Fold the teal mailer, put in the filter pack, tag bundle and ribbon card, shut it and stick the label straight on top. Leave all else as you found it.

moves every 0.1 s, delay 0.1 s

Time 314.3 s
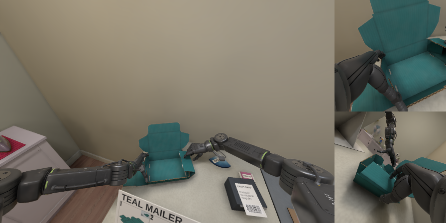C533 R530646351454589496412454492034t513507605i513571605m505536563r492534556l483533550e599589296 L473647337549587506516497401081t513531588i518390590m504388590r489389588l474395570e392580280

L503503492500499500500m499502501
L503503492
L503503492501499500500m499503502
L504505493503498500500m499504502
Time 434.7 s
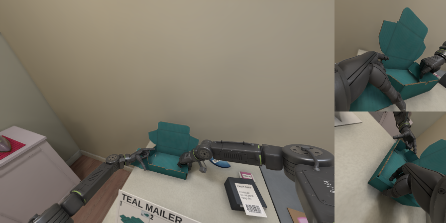C533 R524655342509600497405509530016t512521606i512562602m505539554r492536548l482534543e599577302 L473650354592535481474515404081t510526596i520402600m505460564r491466556l482467550e414615272

Li500494496
Li501494496
hold
Li501494496
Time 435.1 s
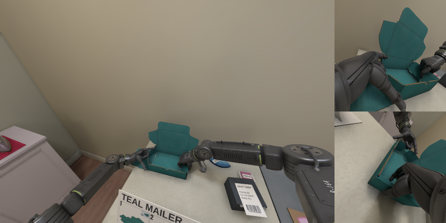C533 R524655342509600497405509530016t512521606i512562602m505539554r492536548l482534543e599577302 L473650354592535481474515404081t510526596i520395596m505460564r491466556l482467550e414615272

L500501498502500499500i500495496
L500502498505500499500i500495496
Li500495495
L500501498503500499500i501494494
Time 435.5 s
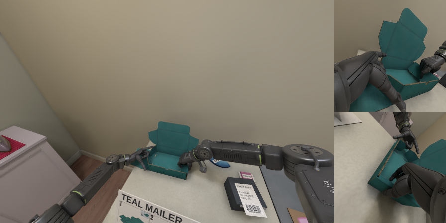C533 R524655342509600497405509530016t512521606i512562602m505539554r492536548l482534543e599577302 L473651354592535481474517405081t510526596i521390592m505460564r491466556l482467550e415616272

L500501499
hold
hold
hold
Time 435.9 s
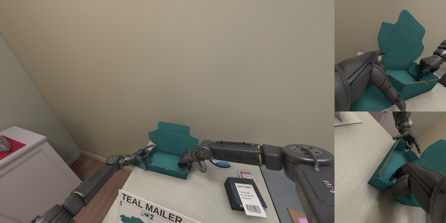C533 R524655342509600497405509530016t512521606i512562602m505539554r492536548l482534543e599577302 L473651354592535482474520405081t510526596i522384586m505460564r491466556l482467550e415616272

L500501499495504501500
L500501499491508503500
L500501499486508504500
L499501498485505504500
L499500496486502504500
